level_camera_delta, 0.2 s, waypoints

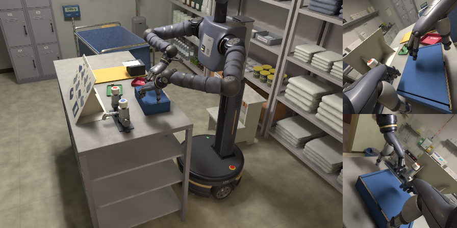R -72 790 1522, -12 99 -12, -71 -17 -68, 93, tips 15 -7 124, 21 102 125, 4 100 126, -12 101 122, -28 99 105. L -97 796 1374, -6 99 14, 86 13 -50, 82, tips 15 2 125, 21 -94 125, 4 -95 125, -13 -96 122, -28 -97 106. Base. Camera 1748, 1 55 84, 100 -2 0

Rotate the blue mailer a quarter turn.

R457504523502483494503t500495499i500504499m500506500r500505499l501503499 L533493532503504511484t500490500i500505500m500510500r500510500l500508503 B500500500
